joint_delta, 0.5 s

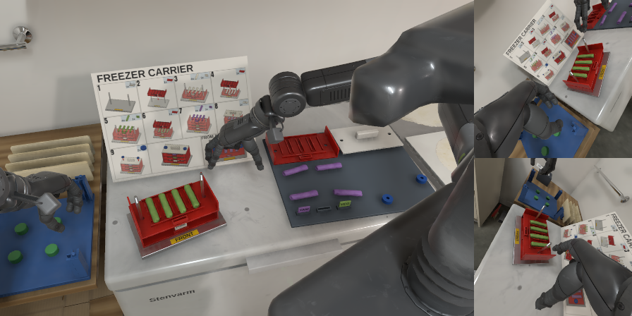R joints 98 42 -107 103 85 -41 13, 489 -94 156, 0 0 -100, 63 78 0, 96, tips 15 -12 123, 24 105 124, 6 106 125, -10 40 66, -21 39 59. L joints 99 62 -102 93 107 -51 -22, 514 282 193, 0 0 -100, -68 73 -1, 31, tips 15 -24 124, 23 -70 125, 6 -70 125, -10 -40 66, -21 -39 60. Torso joints 354. Base. Camera -43 246 782, 61 -39 -69, -54 -84 0

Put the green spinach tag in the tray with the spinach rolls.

R526582487614364455716465t500525501i500479501m500478500r500500499l500500500 L500500500500500500500501t500500500i500500500m500500500r500500499l500500500 B500500500
